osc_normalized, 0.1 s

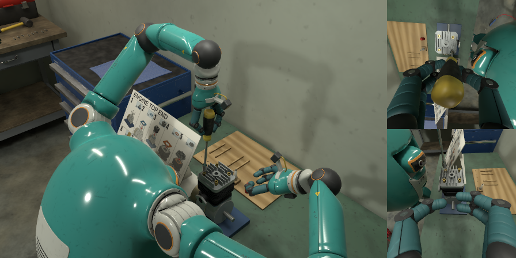R 319 -217 288, -7 83 -56, 100 7 -1, 16, tips 0 -17 129, 12 16 130, -12 16 131. L 283 -55 400, 2 -1 -100, -100 -2 -2, 15, tips 0 16 145, 12 -19 146, -12 -13 146. Base. Camera -285 -659 1017, 52 61 -60, 76 -65 0

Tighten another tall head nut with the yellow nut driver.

[0.000, 0.000, 0.000, 0.000, 0.000, 0.000, 0.75, 0.000, 0.000, 0.000, 0.000, 0.000, 0.000, 0.000, 0.000, 0.000, 0.017, -0.012, 0.001, -0.008, 0.002, 0.315, 1.00, 0.000, 0.000, 0.000, 0.000, 0.000, 0.000, 0.000, -0.002, 0.006, 0.000, 0.000, 0.000]
